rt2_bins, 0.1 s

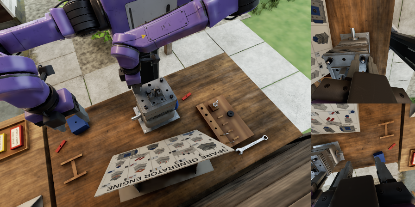R 390 -383 1126, 0 0 -100, -1 -100 0, 60. L 294 -160 1020, 0 0 -100, -97 25 0, 22. Base. Camera 643 -215 1539, -43 16 -89, 42 91 -4

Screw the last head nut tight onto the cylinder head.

0 128 128 128 128 128 128 91 128 128 128 128 128 171 196 128 128 128
